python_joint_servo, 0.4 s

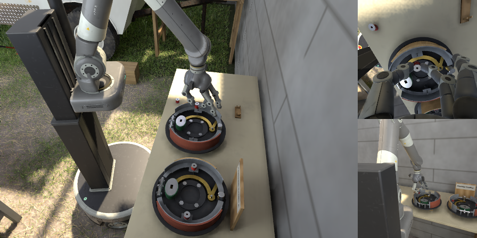R joints -8 16 -20 122 -6 46 4, 502 -86 129, 5 -4 -100, 86 -51 6, 12, tips 0 -20 175, 30 94 177, 0 16 177, -30 95 176. Torso joints 770. Base. Camera 367 -839 827, 5 69 -73, 100 -7 0
arm.servo_j([-0.140, 0.282, -0.346, 2.132, -0.110, 0.806, 0.066])
arm.gripper.move(0.012)
arm.move_thumb(0.000, -0.020, 0.175)
arm.move_index(0.030, 0.094, 0.177)
arm.move_middle(0.000, 0.016, 0.177)
arm.move_ring(-0.030, 0.095, 0.176)
torso.move(0.770)
base.move(0.000, 0.000, 0.000)

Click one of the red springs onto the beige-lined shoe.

arm.servo_j([-0.124, 0.308, -0.302, 2.119, -0.087, 0.780, -0.038])
arm.gripper.move(0.000)
arm.move_thumb(0.000, 0.007, 0.162)
arm.move_middle(0.000, -0.025, 0.154)
